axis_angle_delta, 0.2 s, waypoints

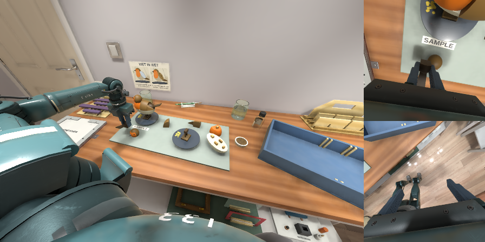R 354 -325 320, 0 0 -100, 0 -100 0, 110. L 323 575 80, -1 1 -100, 33 -95 -1, 25. Base. Head 36 39. Camera 99 51 490, 63 46 -62, 59 -81 0

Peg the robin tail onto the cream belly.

right position: 0.0 0.0 0.0
left position: 1.9 -5.2 0.7; rotation: -0.08 -0.06 1.00 5.0; gripper: 0.0
base: 0.0 0.0 0.0
